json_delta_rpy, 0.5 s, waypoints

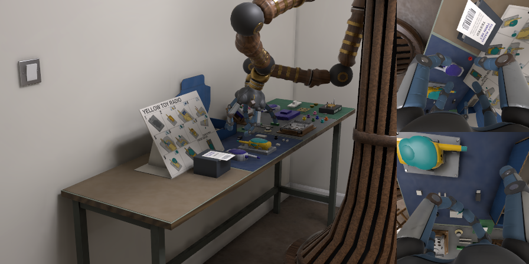R 517 31 81, -1 4 -100, 77 -63 -3, 6, tips 0 -12 164, 116 0 177, 0 13 164, -133 0 166. L 391 353 168, 33 12 -94, 22 96 20, 80, tips 0 50 179, 50 0 179, 0 -50 179, -50 0 179. Base. Camera -689 2228 783, 54 -79 -28, -83 -56 -1

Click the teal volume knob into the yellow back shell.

{"right": {"position": {"x": -22.4, "y": 50.3, "z": 4.5}, "rotation": {"roll": 11.6, "pitch": 9.6, "yaw": -30.7}, "grip": 0.00, "thumb": {"thumb_x": 0.0, "thumb_y": 10.3, "thumb_z": -8.9}, "index": {"index_x": -0.1, "index_y": 0.0, "index_z": 0.1}, "middle": {"middle_x": 0.0, "middle_y": -16.1, "middle_z": -13.6}, "ring": {"ring_x": -0.1, "ring_y": 0.0, "ring_z": -0.1}}, "left": {"position": {"x": 0.2, "y": -0.2, "z": 0.0}, "thumb": {"thumb_x": 0.0, "thumb_y": -0.7, "thumb_z": -0.1}, "index": {"index_x": -0.3, "index_y": 0.2, "index_z": -0.1}, "middle": {"middle_x": 0.0, "middle_y": 0.3, "middle_z": -0.1}, "ring": {"ring_x": -0.1, "ring_y": 0.1, "ring_z": -0.1}}}
